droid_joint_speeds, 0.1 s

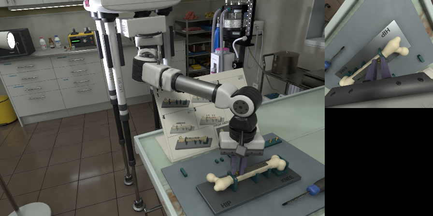R joints 30 96 -100 59 -80 85 59, 901 -20 90, -1 -1 -100, -53 -85 1, 12. Torso joints 670. Base. Camera 1256 -398 552, -82 35 -45, 43 90 -7

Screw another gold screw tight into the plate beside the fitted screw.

[-0.04, -0.05, 0.08, -0.06, -0.06, 0.07, -2.13, 0.89, 0.000, 0.000, 0.000, 0.00]
